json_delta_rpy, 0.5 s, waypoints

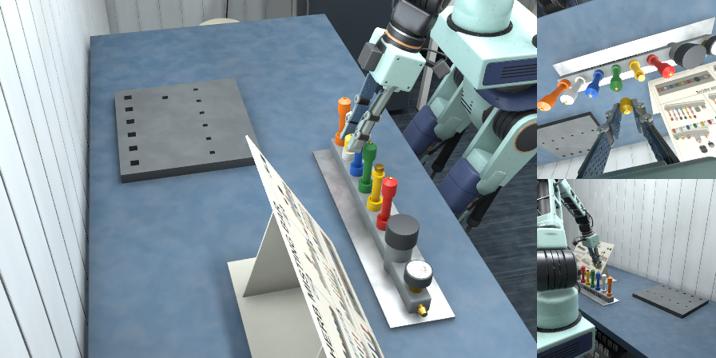R 465 412 174, 36 1 -93, -1 100 0, 24. Base. Camera 794 1314 834, -15 -77 -62, -98 20 -1

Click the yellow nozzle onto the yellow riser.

{"arm": {"position": {"x": -39.2, "y": 42.9, "z": -5.6}, "rotation": {"roll": 0.0, "pitch": 0.0, "yaw": -0.5}, "grip": 0.00}, "base": {"forward": -0.1, "left": 0.2, "turn_left": 0.0}}
